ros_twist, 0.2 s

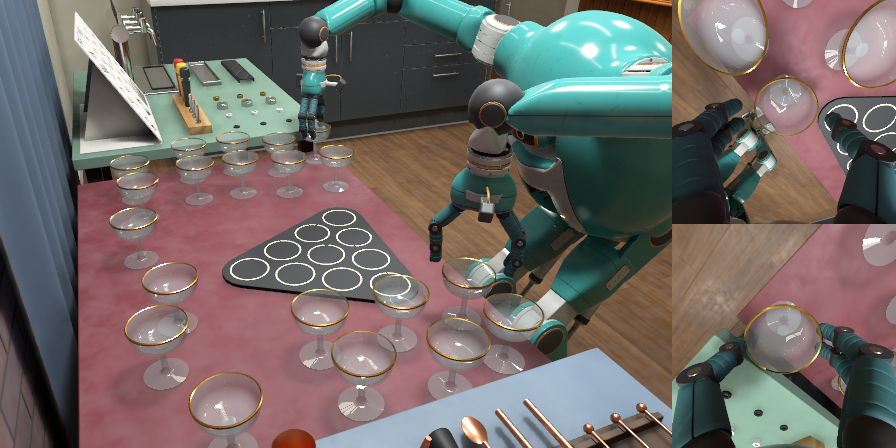R 517 -375 811, 0 1 -100, 59 81 1, 74, tips 0 -48 146, 12 43 147, -12 43 147. L 481 333 839, -1 -1 -100, 84 -54 0, 92, tips 0 56 146, 12 -53 147, -12 -53 147. Base. Camera 908 927 1290, -29 -82 -49, -95 32 1

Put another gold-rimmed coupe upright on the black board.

right_twist: {linear: {x: 0.001, y: 0.002, z: 0.057}, angular: {x: 0.00, y: 0.00, z: 0.00}}
right_gripper: {position: 0.057}
right_thumb: {thumb_x: 0.000, thumb_y: 0.011, thumb_z: -0.002}
right_index: {index_x: 0.000, index_y: -0.017, index_z: -0.001}
right_middle: {middle_x: 0.000, middle_y: -0.017, middle_z: -0.001}
left_twist: {linear: {x: 0.000, y: 0.000, z: 0.000}, angular: {x: 0.00, y: 0.00, z: 0.00}}
left_gripper: {position: 0.092}
left_thumb: {thumb_x: 0.000, thumb_y: 0.000, thumb_z: 0.000}
left_index: {index_x: 0.000, index_y: 0.000, index_z: 0.000}
left_middle: {middle_x: 0.000, middle_y: 0.000, middle_z: 0.000}
cmd_vel: {linear: {x: 0.000, y: 0.000}, angular: {z: 0.00}}
